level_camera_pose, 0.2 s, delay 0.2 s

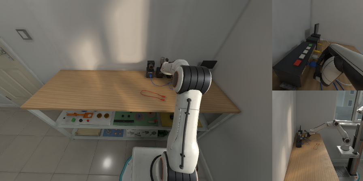R 410 583 754, 15 87 47, 99 -12 -9, 0, tips 23 54 153, 26 78 156, 9 62 100, -14 57 89, -30 56 80. Base. Camera 614, 0 71 71, 100 0 0
R602646438515587547599488491000t500500500i500500500m500500500r500500500l500500500 B500500500

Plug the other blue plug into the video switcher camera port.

R602645441515587547599488490001t501500501i500498500m500501494r500501495l500501496
